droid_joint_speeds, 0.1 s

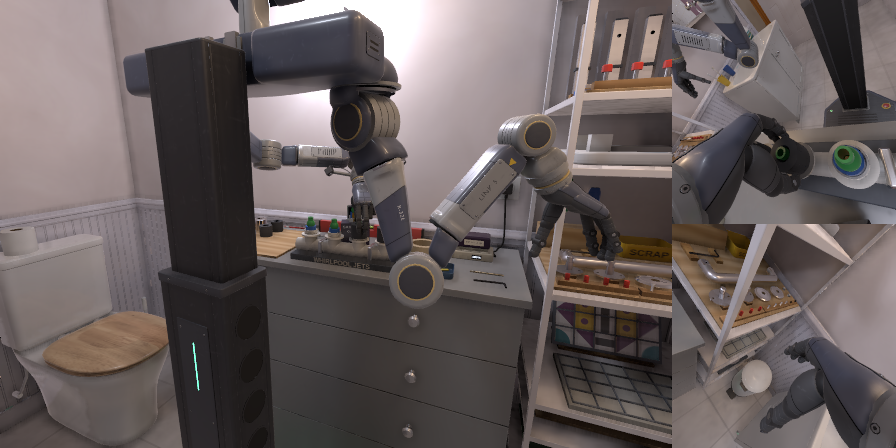R joints 103 29 -30 118 22 -105 1, 210 -566 187, 0 1 -100, 50 -87 -1, 96, tips 15 -12 123, 21 106 124, 4 106 125, -13 107 122, -28 104 102. L joints 7 75 -85 59 112 -88 -94, 436 -39 123, 0 0 -100, 81 59 0, 55, tips 14 -11 125, 24 -82 126, 6 -82 126, -10 -42 56, -22 -41 51. Torso joints 681. Base. Camera -524 -485 388, 85 47 -24, 48 -88 -1

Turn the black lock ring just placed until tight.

[0.00, 0.00, 0.00, 0.00, 0.00, 0.00, 0.00, 0.00, 0.000, 0.000, 0.000, 0.000, 0.000, 0.000, 0.000, 0.000, 0.000, 0.000, 0.000, 0.000, 0.000, 0.000, 0.000, 0.75, -0.15, -0.11, 1.09, -0.46, 1.22, 1.97, 0.38, 0.000, 0.000, 0.000, 0.000, 0.000, 0.000, 0.000, 0.000, 0.000, 0.001, 0.017, 0.039, 0.009, 0.013, 0.037, 0.000, 0.000, 0.000, 0.00]
